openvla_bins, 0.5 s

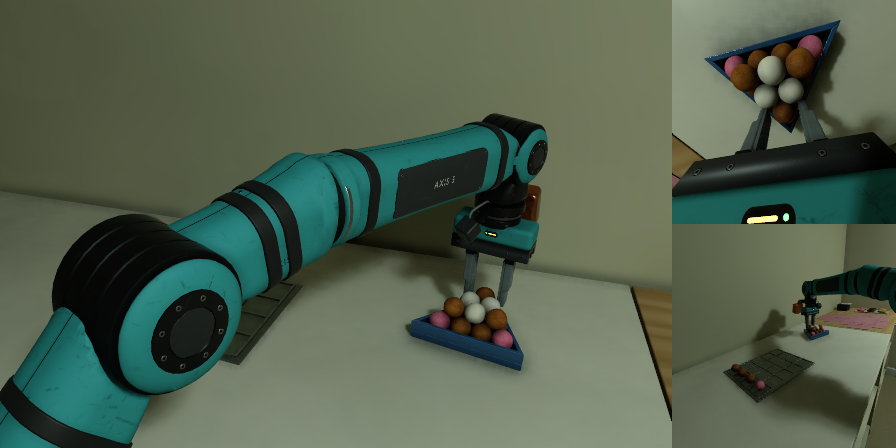R 222 102 992, -4 91 42, -89 -23 40, 39. Camera 558, 5 -91 -42

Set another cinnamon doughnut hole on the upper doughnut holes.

94 98 125 128 128 128 90
